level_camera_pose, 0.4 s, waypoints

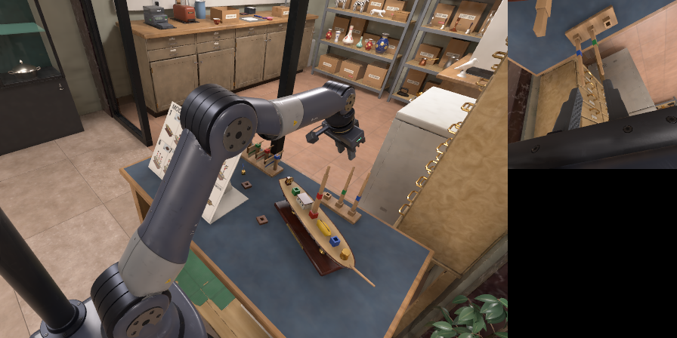R 311 435 660, 44 85 28, -54 0 84, 31. Base. Camera 1506, 5 62 78, 100 -8 0
R578609415544585528446500584031 B500500500

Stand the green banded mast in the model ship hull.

R597627432538585537430500572031
